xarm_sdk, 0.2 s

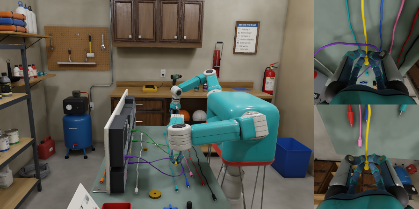R 276 -555 111, 1 -22 -97, 77 -62 15, 10, tips 0 -9 122, 9 0 122, 0 14 123, -15 0 123. L 335 57 49, 2 19 -98, -78 -61 -14, 11, tips 0 9 122, 10 0 123, 0 -15 123, -14 0 123. Base. Camera 488 1165 626, -4 -97 -24, -100 4 2
right.set_servo_cartesian([275.6, -554.6, 111.3, 171.0, 9.4, 49.3])
right.set_gripper_position(68)
right.move_thumb(0.0, -9.3, 121.9)
right.move_index(8.8, 0.0, 122.1)
right.move_middle(0.0, 14.2, 123.0)
right.move_ring(-14.8, 0.0, 122.8)
left.set_servo_cartesian([334.6, 57.4, 48.6, -172.1, 7.7, -51.0])
left.set_gripper_position(71)
left.move_thumb(0.0, 9.1, 122.0)
left.move_index(9.7, 0.0, 122.6)
left.move_middle(0.0, -14.8, 123.1)
left.move_ring(-13.7, 0.0, 123.2)
base.move(0.0, 0.0, 0.0)

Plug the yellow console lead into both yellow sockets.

right.set_servo_cartesian([269.1, -537.7, 167.8, 171.1, 10.4, 55.4])
right.set_gripper_position(0)
right.move_thumb(0.0, 4.7, 113.4)
right.move_index(-11.2, 0.0, 108.1)
right.move_middle(0.0, -8.8, 108.0)
right.move_ring(8.3, 0.0, 108.8)
left.set_servo_cartesian([332.2, 38.0, 69.2, -171.6, 7.8, -57.3])
left.set_gripper_position(0)
left.move_thumb(0.0, -6.3, 112.1)
left.move_index(-15.0, 0.0, 105.2)
left.move_middle(0.0, 10.7, 106.9)
left.move_ring(12.9, 0.0, 106.1)
base.move(0.1, 0.0, 0.0)
